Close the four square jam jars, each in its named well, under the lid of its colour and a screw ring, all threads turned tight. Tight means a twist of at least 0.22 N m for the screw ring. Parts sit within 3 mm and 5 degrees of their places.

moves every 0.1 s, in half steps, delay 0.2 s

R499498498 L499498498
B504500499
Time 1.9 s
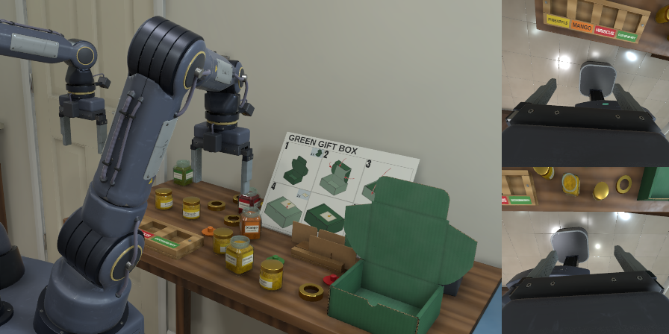C518 R489600524500600500587500450110e472523450 L400599580500600500587500450110e341523532

B513499497
B526497494
B538496492
B550495489
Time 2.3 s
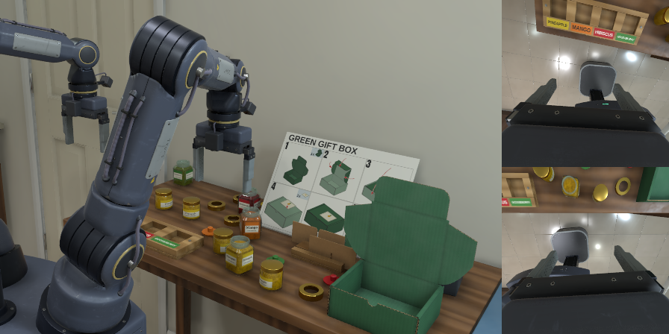C518 R491599526500600500586500450110e473523451 L402598583500600500587500450110e342523534

R502502503 L502502503 B557494487
B561493486
B563493486
B562494486
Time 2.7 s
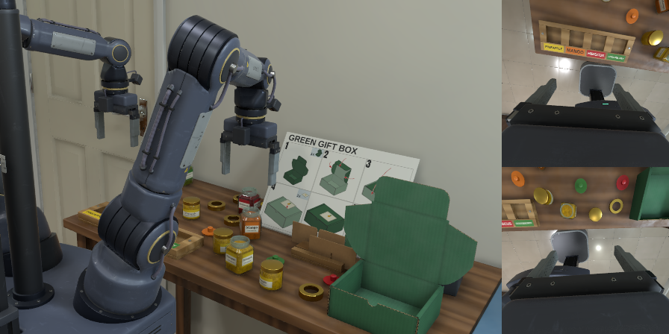C518 R506600541500600500585500447110e484523465 L419599600500600500585500447110e356523552

B560494487
B553495488
B542496490
B532497492
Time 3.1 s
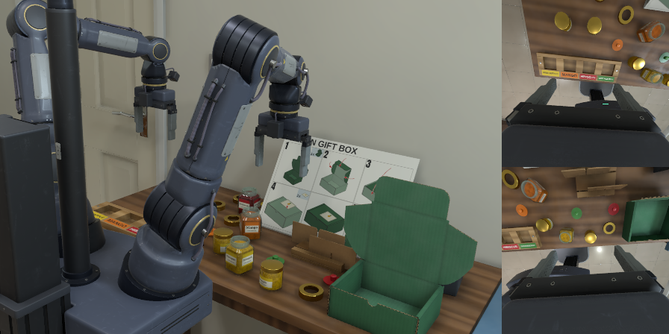C518 R524600558500600500582500443110e500523482 L440599621500600500583500444110e375523574

B518498496
hold
hold
hold
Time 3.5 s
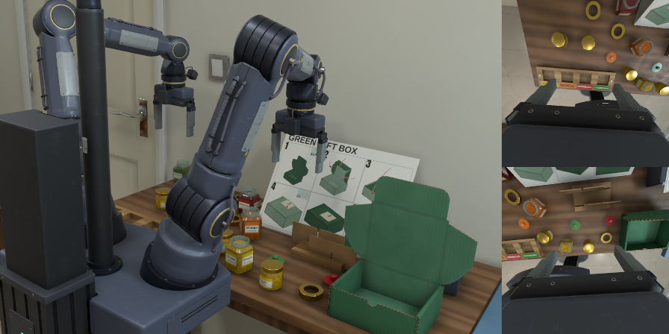C518 R533600564500600500581500442110e508523491 L450599629500600500582500442110e385522586

hold
hold
hold
hold
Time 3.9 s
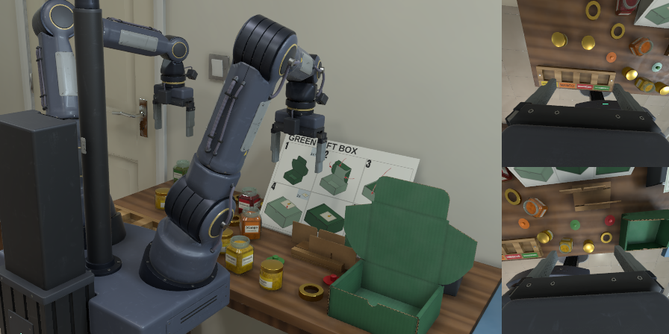C518 R532600564500600500581500442110e508523491 L449599629500600500582500442110e386523586

L510508494500504500500
L528520489500512500468
L551536482500520500500
L570548477500528500500
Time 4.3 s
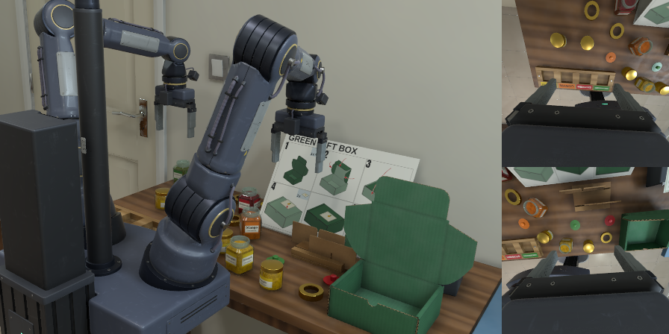C518 R532600564500600500581500442110e508523491 L451600628500600500580500440110e387523587

L580556473500532500500
L583556473502532499500
L584558472500534497500
L586560471500534497500
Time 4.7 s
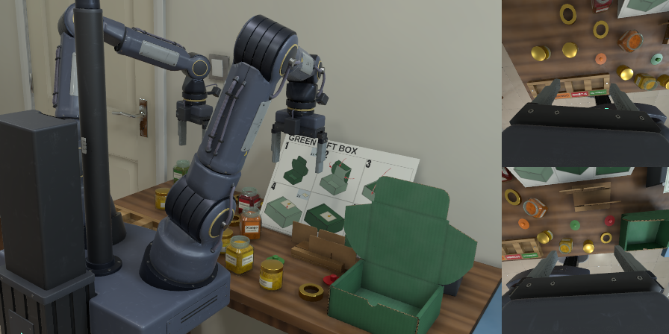C518 R532600564500600500581500442110e508523491 L466611624499600500566500425089e398524593

L584560472502534499500
L583558473502534499500
L581562472499534498500
L580564473499534498500
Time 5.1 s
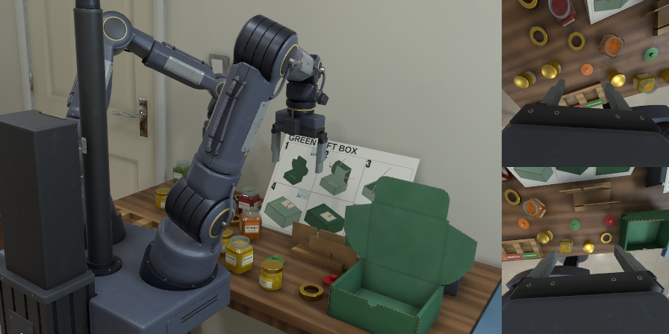C518 R532600564500600500581500442110e508523491 L484624618499600500546500411078e414529600

L577566476502534499500
L568564478502530499500
L545554485500522497500
L523538493500516497500
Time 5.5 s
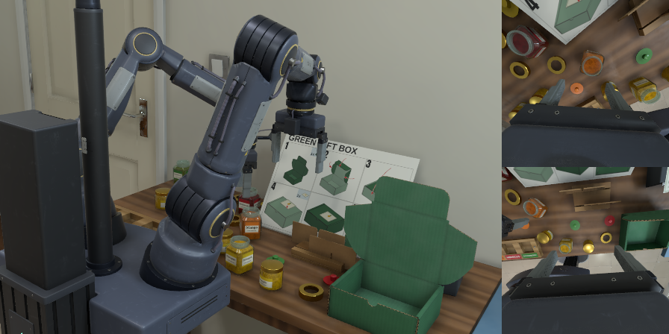C518 R532600564500600500581500442110e508523491 L502638613499600500522500402078e432538604

L506518498
hold
hold
hold
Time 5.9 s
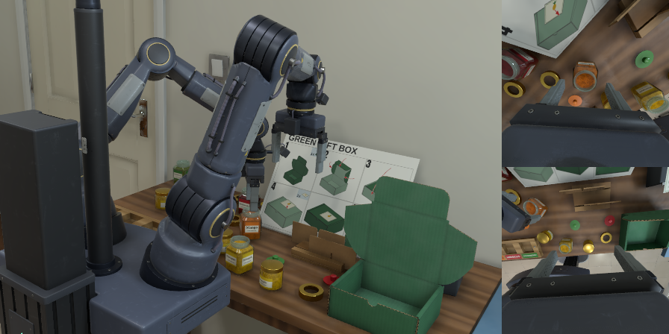C518 R532600564500600500581500442110e508523491 L507645611500600500513500401078e440545605

hold
hold
L496496498
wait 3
L497514500
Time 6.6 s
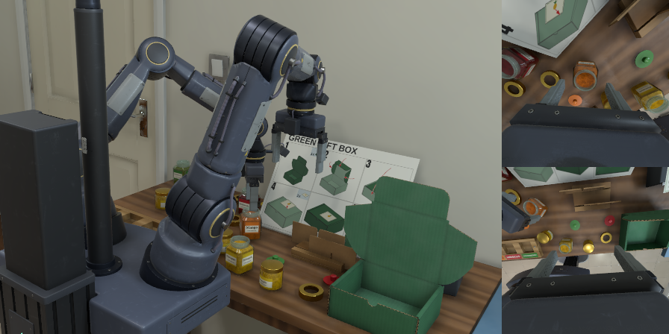C518 R532600564500600500581500442110e508523491 L506644611500600500513500401078e440544605

L498532501
L497554500
L497566500
L497560500
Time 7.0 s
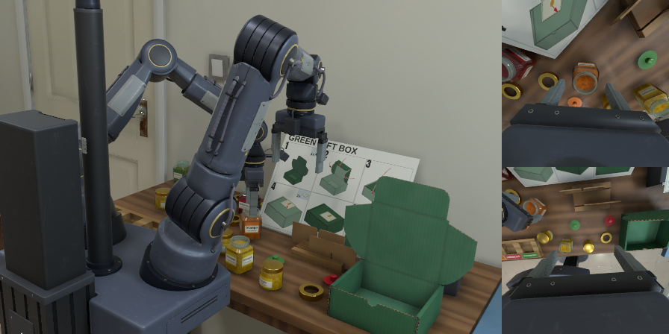C518 R532600564500600500581500442110e508523491 L507649611500600500513500401078e441546606

L497542500
L497520500
hold
L499500498
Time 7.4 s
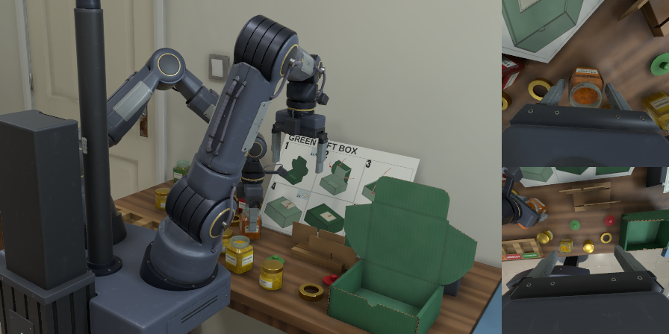C518 R532600564500600500581500442110e508523491 L506660611500600500513500401078e446551607

L499498498500500500468
hold
hold
hold
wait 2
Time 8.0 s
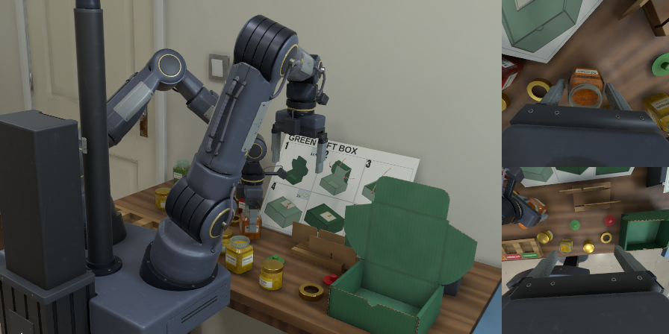C518 R532600564500600500581500442110e508523491 L506661611500600500513500401073e446551607

hold
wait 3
L497484500
L494466500500498500500
L473442502500490500500
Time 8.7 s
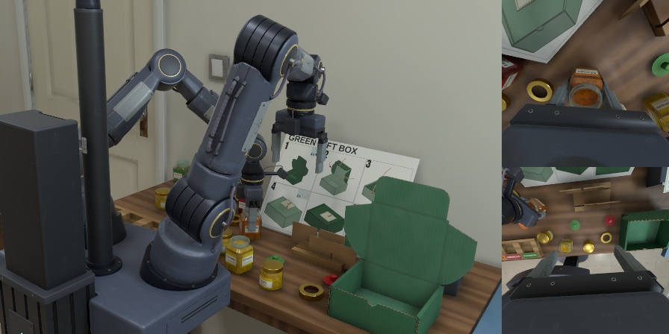C518 R532600564500600500581500442110e508523491 L506661611500600500513500401058e446551607

L447430506500480500500
L418440510500474500500
L401460511500474500500
L391476512500472500500
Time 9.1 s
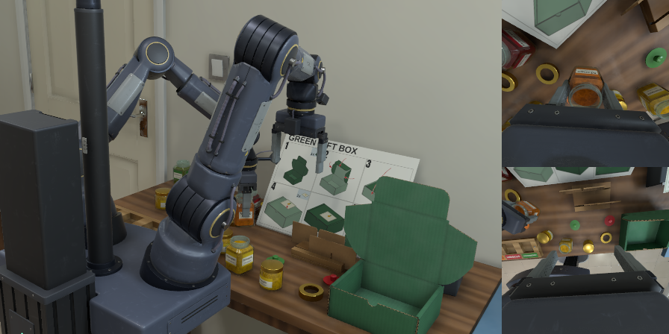C518 R532600564500600500581500442110e508523491 L499649612500600500522500403058e439544606

L390488511500472500500
L390494511500472500500
L391496512500474503500
L390498513500474503500
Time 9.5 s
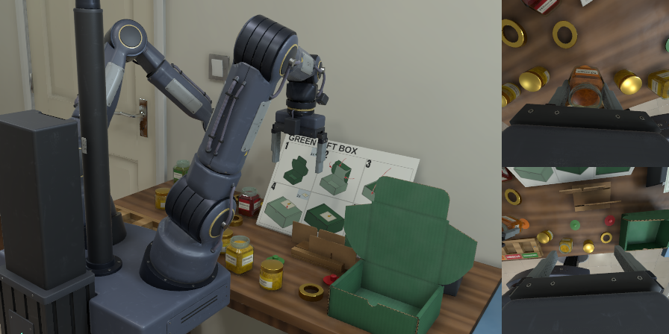C518 R532600564500600500581500442110e508523491 L477645615501600500542500409058e422534604

L389500512500474500500
L389498512500472500500
L389498512500472500500
L391502512500474500500
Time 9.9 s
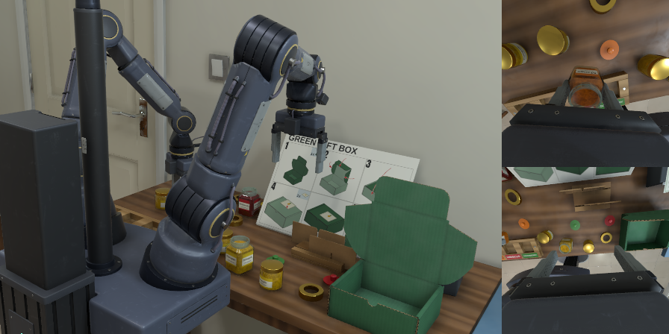C518 R532600564500600500581500442110e508523491 L454645617500600500559500419058e407528600

L391504512500474500500
L396510511501474502500
L404516509500476503500
L431520506498480501500
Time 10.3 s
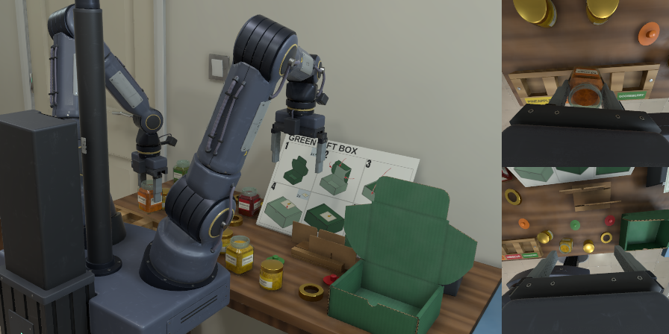C518 R532600564500600500581500442110e508523491 L431646620501600500574499432058e392525595

L460520503500488500500
L484510500501494502500
L494502500
hold
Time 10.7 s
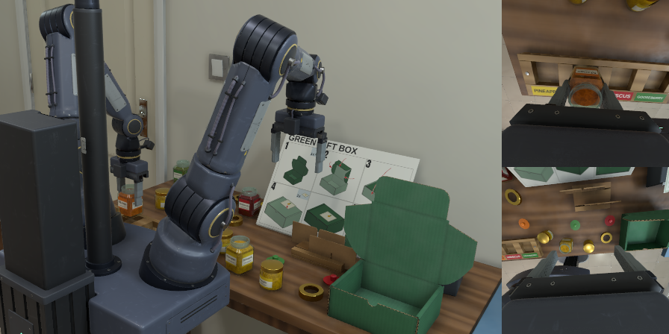C518 R532600564500600500581500442110e508523492 L418651622500600500581500442058e388525594

hold
hold
hold
L500498497
hold
L500498497
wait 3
L500500497
L499506496
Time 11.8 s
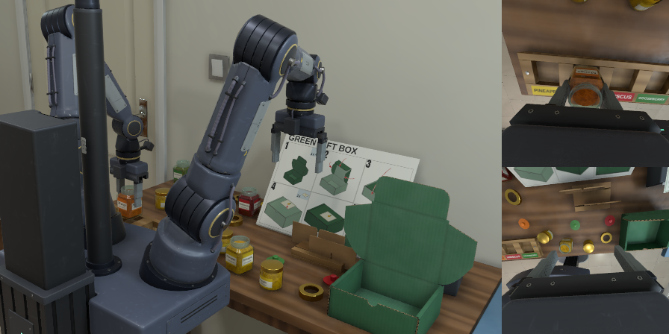C518 R532600564500600500581500442110e508523491 L418652622500600500582500442058e388526595

L496510495
L497508497
L499508498
L499508498
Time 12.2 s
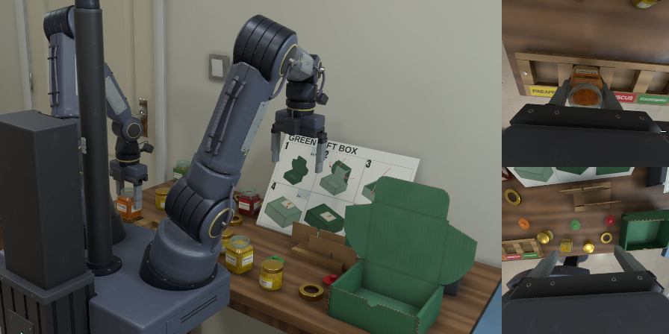C518 R532600564500600500581500442110e508523491 L418653621500600500582500442058e389526596

L499508498
L500508497
L500510497
L499510498
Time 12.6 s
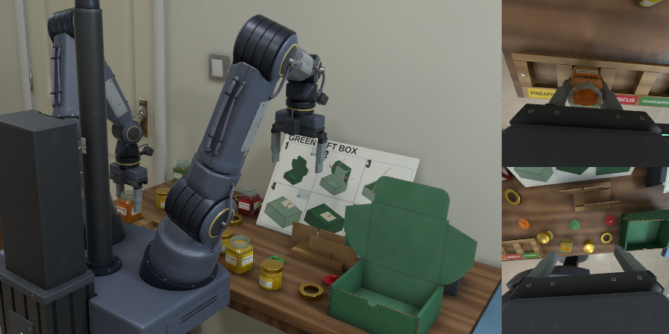C518 R532600564500600500581500442110e508523491 L418656621500600500582500442058e391527598

L499508498
L499506498
L499504498
hold
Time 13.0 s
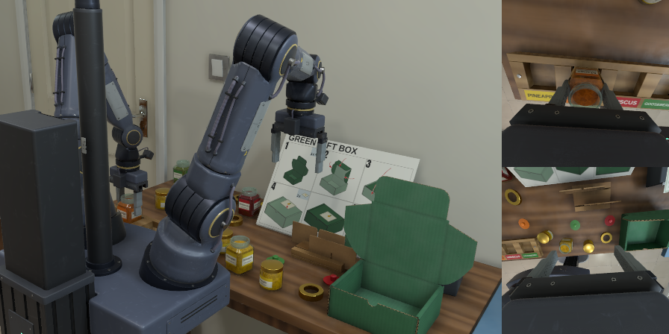C518 R532600564500600500581500442110e508523491 L418658621500600500582500442058e393528601

hold
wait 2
L499500498500500500514
hold
hold
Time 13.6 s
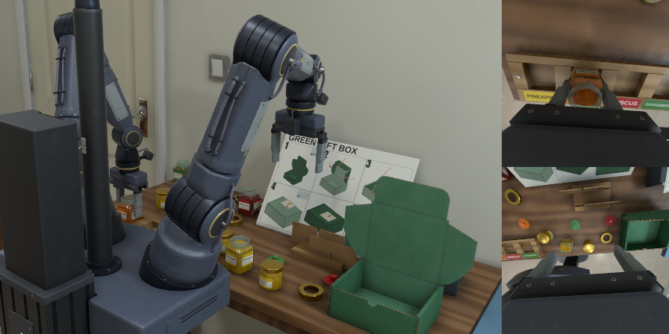C518 R532600564500600500581500442110e508523491 L418659621500600500582500442058e394528601

hold
hold
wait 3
L499484498
L502464499
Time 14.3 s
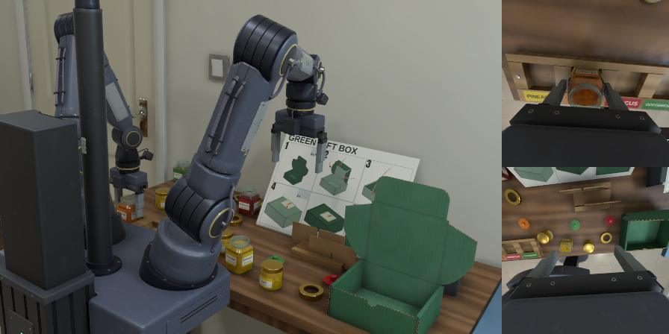C518 R532600564500600500581500442110e508523491 L418659621500600500582500442072e394528601

L506436500500502500500
L513416502500508500506
L540418513500524500500
L571438524500540500500
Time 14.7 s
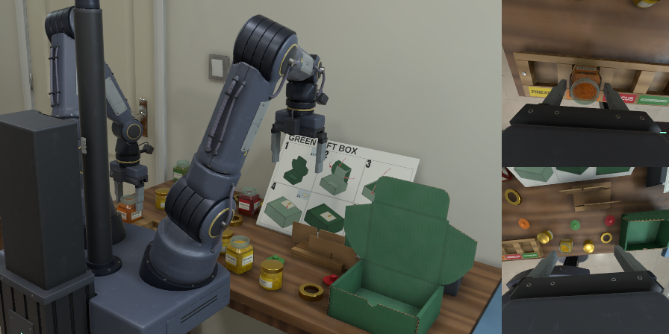C518 R532600564500600500581500442110e508523491 L418652621500600500581500442072e388526595

L591462532500548500500
L598478534499548498500
L601490534499548498500
L598498534500548500500
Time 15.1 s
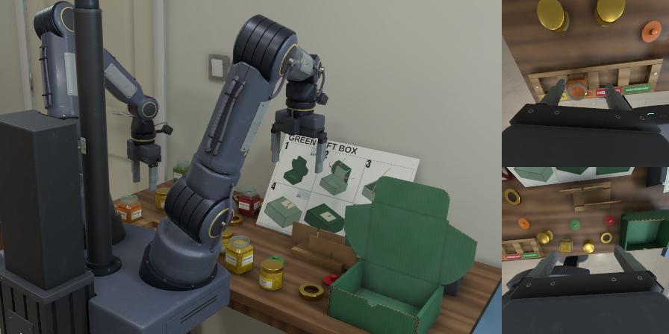C518 R532600564500600500581500442110e508523492 L431638626500600500564501423078e387524592

L601502534500548500500
L600502533502546499500
L601502534502546499500
L601502534502548499500
